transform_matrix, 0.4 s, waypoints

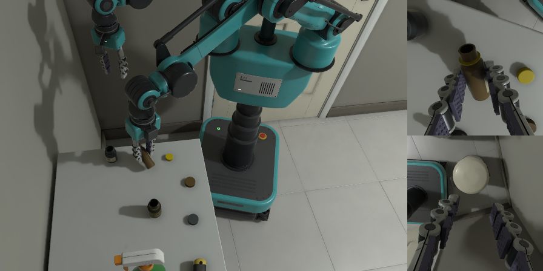R 322 -479 135, 0 0 -100, -16 -99 0, 43. L 563 -324 52, 5 -5 -100, -76 65 -7, 26. Camera 1112 -101 934, -59 -5 -80, -17 98 6
right matrix: 0.987 -0.162 -0.001 0.322 -0.162 -0.987 0.005 -0.479 -0.002 -0.004 -1.000 0.135; gripper: 0.043
left matrix: -0.647 -0.761 0.046 0.563 -0.762 0.645 -0.051 -0.324 0.009 -0.068 -0.998 0.052; gripper: 0.026

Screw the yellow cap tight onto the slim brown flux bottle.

right matrix: 1.000 -0.012 0.000 0.367 -0.012 -1.000 0.000 -0.432 0.000 0.000 -1.000 0.118
left matrix: -0.412 -0.907 -0.091 0.592 -0.805 0.409 -0.429 -0.295 0.426 -0.104 -0.899 0.057; gripper: 0.000
